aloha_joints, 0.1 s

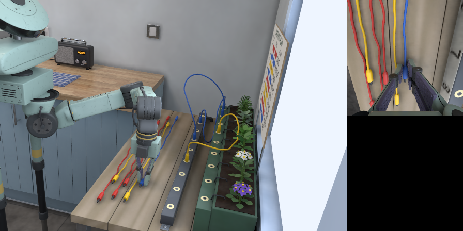R joints -30 105 74 100 -108 -103 19, 672 -181 17, 0 0 -100, 100 -5 0, 11. Torso joints 572. Base. Camera 849 -1045 628, -11 91 -40, 98 16 10
[-0.526, 1.829, 1.289, 1.738, -1.880, -1.796, 0.335, 0.09, 0.572, 0.000, 0.000, 0.000]

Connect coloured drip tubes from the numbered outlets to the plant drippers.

[-0.528, 1.828, 1.290, 1.740, -1.879, -1.796, 0.335, 0.00, 0.572, 0.000, 0.000, 0.000]
